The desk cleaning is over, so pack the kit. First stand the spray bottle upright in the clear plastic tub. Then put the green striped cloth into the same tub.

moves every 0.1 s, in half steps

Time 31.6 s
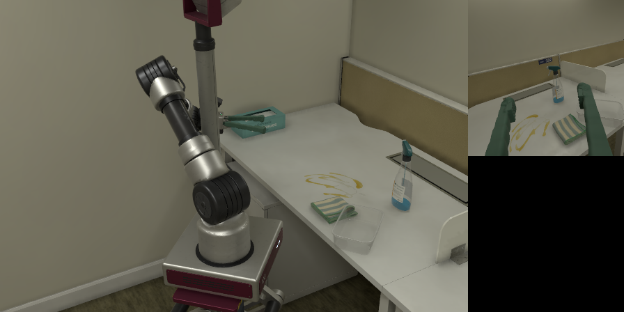C528 R522708693599512499500493400096e446639631

R502500498
R500500498
R493504497500500502500
R477510494499498506500
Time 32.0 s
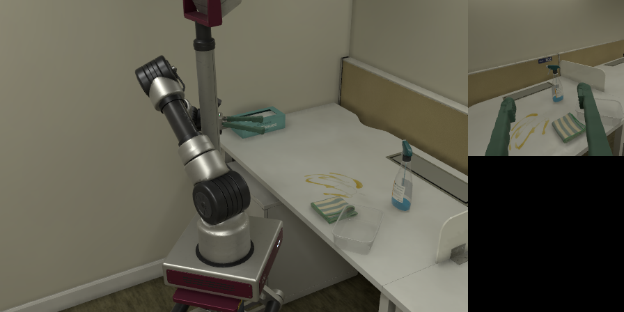C528 R520708692599513500501493400096e445639631

R459516490499496508500e485502491
R440520485500496510500e486498487
R425524478499496514500e485494483
R408526469497494516500e482492478
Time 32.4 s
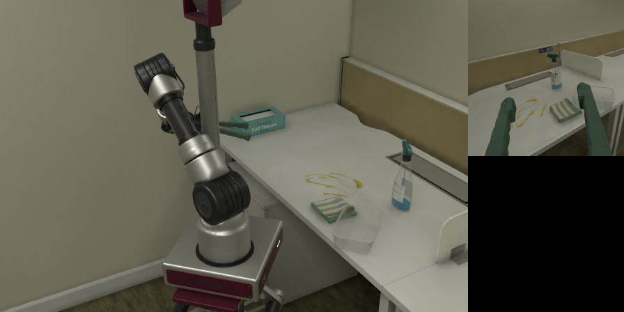C528 R505713688598522503505492400096e445636627

R392524457495492517500e482490474
R383518450495490517500e483488470
R373512438492488519500e485486469
R368504423490488519500e486484465
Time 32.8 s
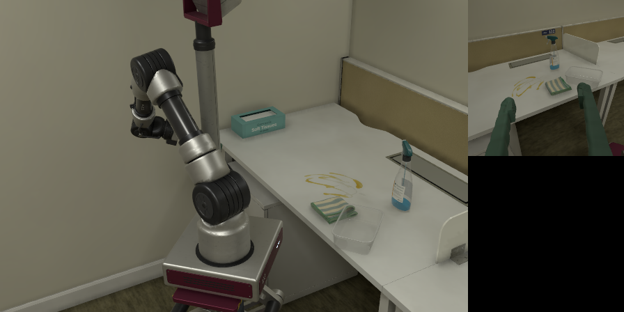C528 R478717677593534510515489402096e445629619

R366494410490486519500e487484463
R372482401491484517500e487484461
R382472391491484515500e489486461
R390464380489482514500e491486462
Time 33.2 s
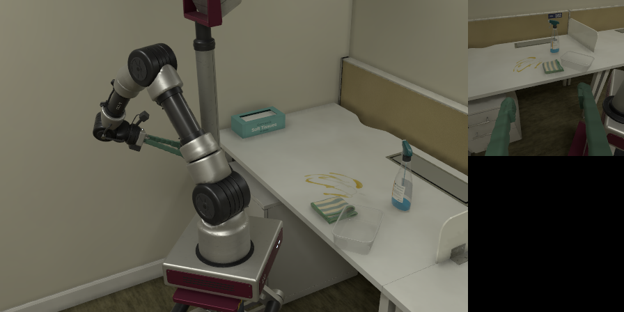C528 R450713655587546520530485406096e447621607

R405458377490480512500e492488464
R421450376490478508500e492490466
R438448376491480506500e492492468
R453446381493480505500e491494472
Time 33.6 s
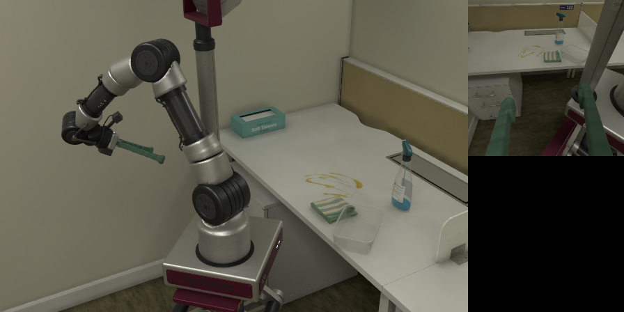C528 R433703628579553531546482413096e451615595

R468448390493480503500e490498476
R482450399494482501500e489500482
R492454411496484501500e488500486
R500458425498484500500e487502492
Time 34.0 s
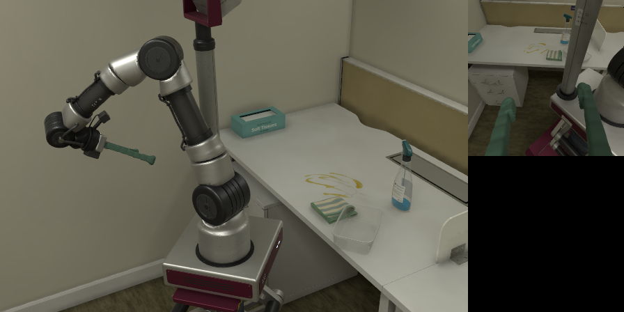C528 R429692608573555541559481422096e457610586

R505464438498488500500e482506497
R507472450496490499500e479508502
R508480469498494498500
R505490485
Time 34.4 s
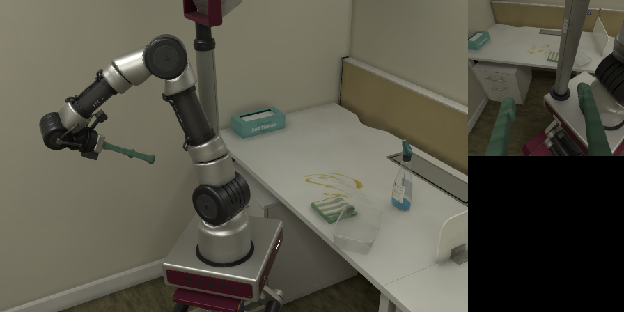C528 R429687599570555546564479426096e460608581

R503496494
hold
hold
R504498501
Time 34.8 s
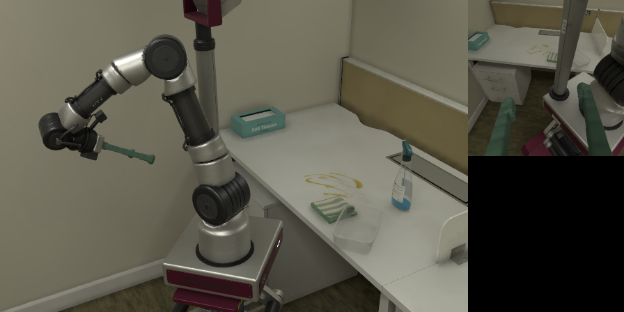C528 R429687598570554546564479426096e460608581

hold
R506496501
hold
hold
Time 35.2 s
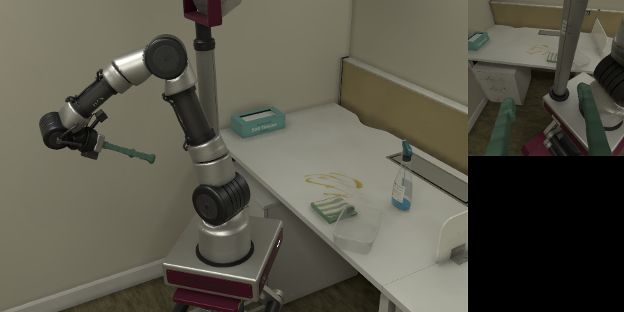C528 R430687598571554545564479426096e461608581

hold
hold
R506496501
R510490502498498502500
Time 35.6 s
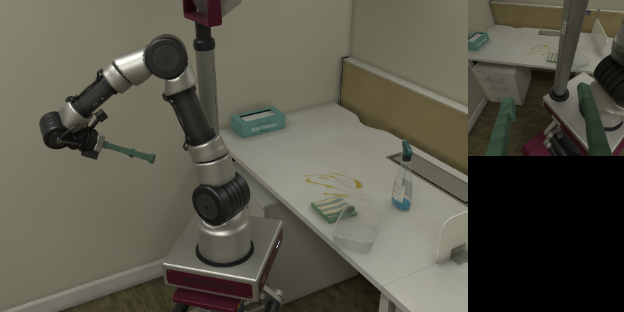C528 R430687599570555545564479426096e461608581

R513484505
R517476505498500502500
R521470508497500504500
R524466511497498504500
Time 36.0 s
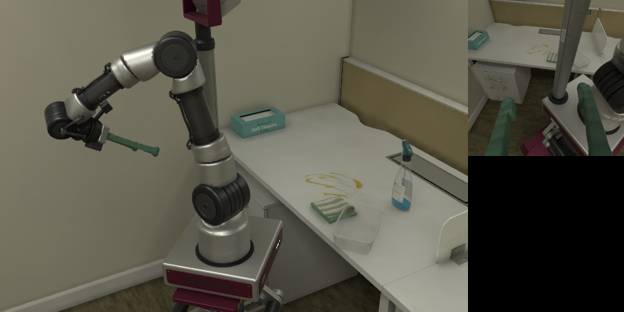C528 R433681600569557545565479427096e467606577

R531460508
R535454507498498502500
R539452507
R544448504500498502500
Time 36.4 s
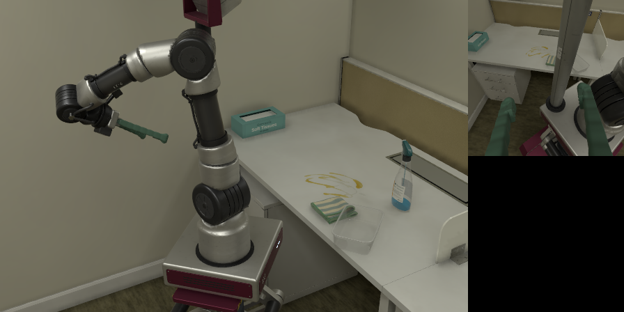C528 R439673602568559544566478428096e479603568

R547448499
R548448495502498498500e515500472
R549448489503496494500e507504463
R552446483503498493500e506506456
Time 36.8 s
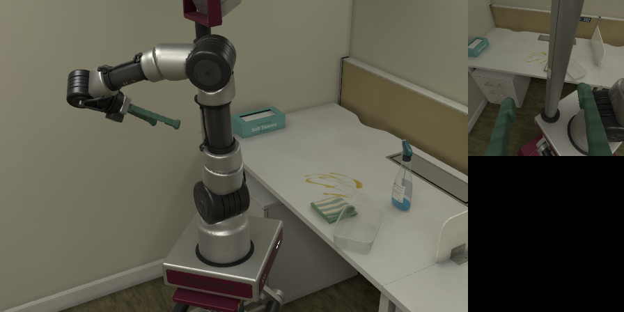C528 R450661600567558546567478429096e490604552

R553450475505498493500e499508459
R550456473506500489500e489508459
R543460467505500487500e476512455
R536464460505502485500e464518451
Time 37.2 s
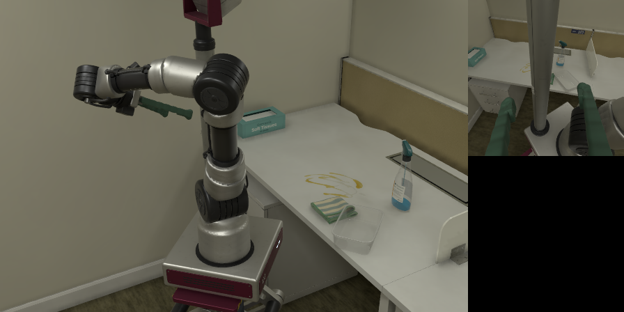C528 R459652594571551548566476429096e496609531

R532470457505504483500e453522446
R528476456504504480500e442526442
R520480457504506478500e432532440
R514486456504508478500e422538441
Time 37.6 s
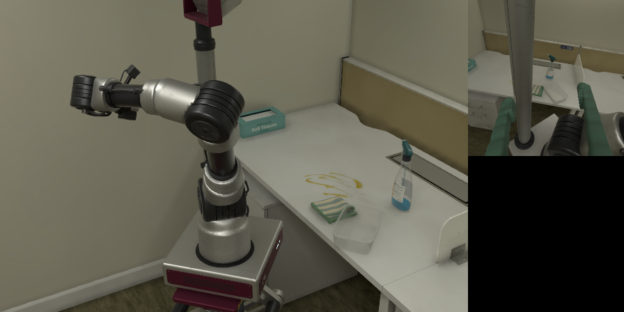C528 R463647585579539547560469426096e492618513

R510490459502508480500e417542444
R505492460499508482500e414542449
R503496462499508482500e412544457
R500500467499508482500e413544465
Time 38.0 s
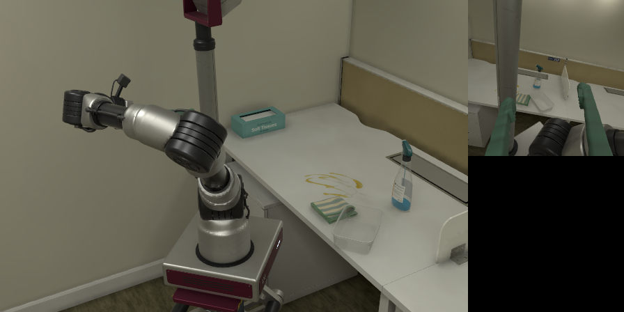C528 R464646577586527542550461423096e482629500

R497500473499510484500e414542472
R497500475500508488500e416538480
R498502479500508490500e425534486
R499502484500506490500e432526493
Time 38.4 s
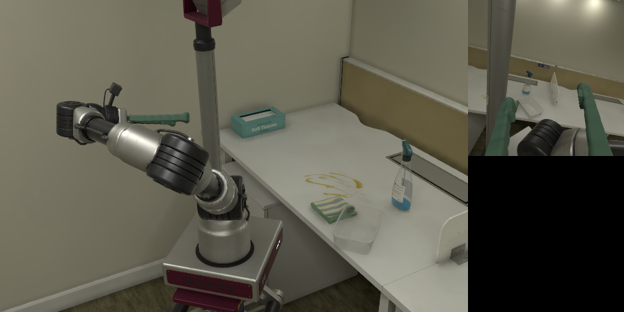C528 R462647572591519536541456420096e473637493

R500502488499504494500e439520499
R501500492499502496500e449512503
R503500494
hold
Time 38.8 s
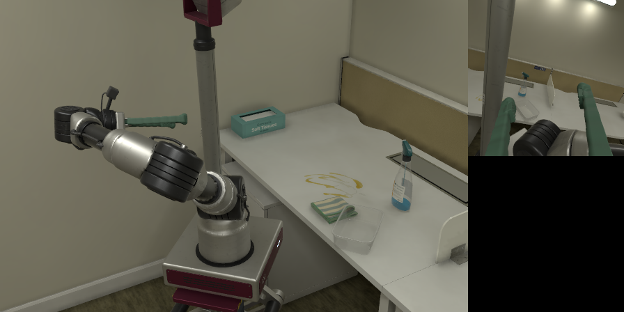C528 R462647571592516535538454420096e470640491

hold
hold
hold
hold
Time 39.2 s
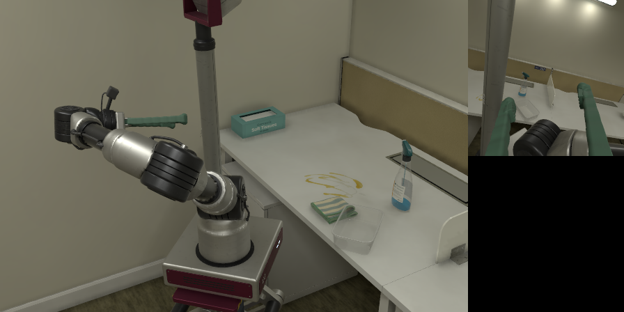C528 R462647571592516535539454420096e470640491

R505498497
R505498495
hold
hold
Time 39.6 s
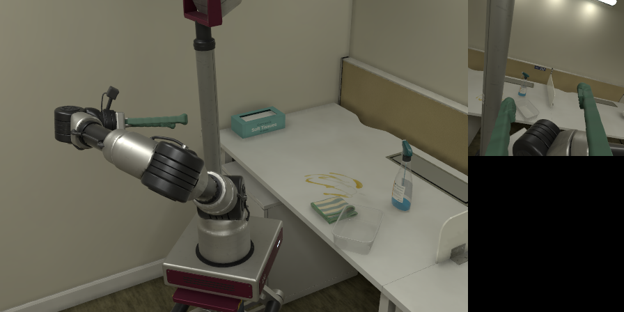C528 R462647571592516535539454420096e470640491

R504500499500502502500
R514506503501508504500e440516505
R525514509502516509500e421534499
R536524515505522515500e402544502
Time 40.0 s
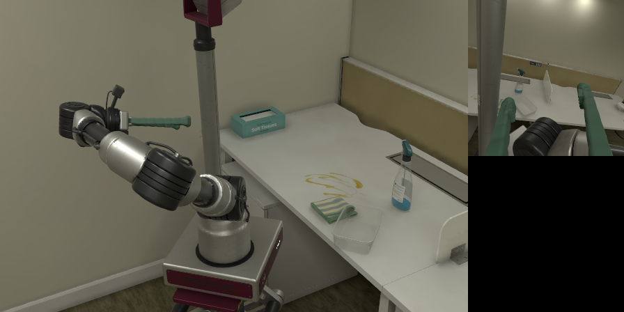C528 R465649572594521528534456417096e465644490

R547528519505526519500e404530515
R557528521506528523500e423502530
R563528520507528526500e440484540
R568528519509528526500e452478542
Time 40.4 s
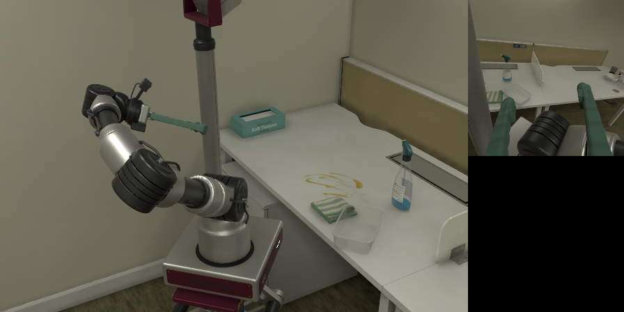C528 R477656577593536508522465409096e455646492

R570526519509524526500
R574526518511522527500
R578526517515520527500
R580526517520518526500e487480524
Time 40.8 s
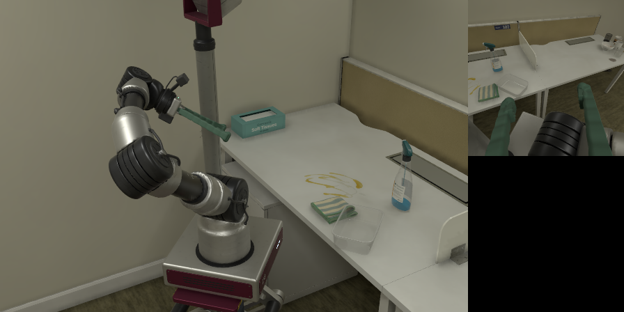C528 R493662581584554498512478403096e453641497

R583524515524516525500e508474520
R587522516527514521500e516478513
R590520517529512520500e511486508
R594522520531512518500e504488509
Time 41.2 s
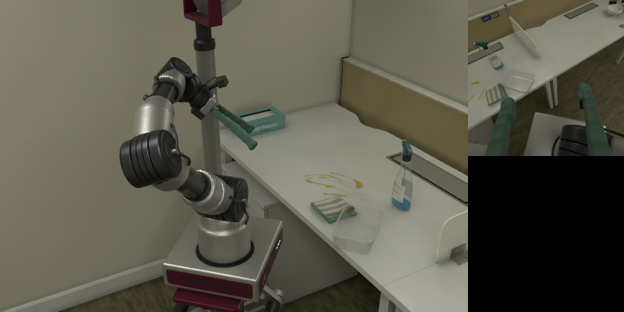C528 R511668584573568501503498400096e459636498

R601520525532512516500e501484514
R604522532528510511500e502476525
R605522536523510506500e503464539
R604524542514510501500e503448560
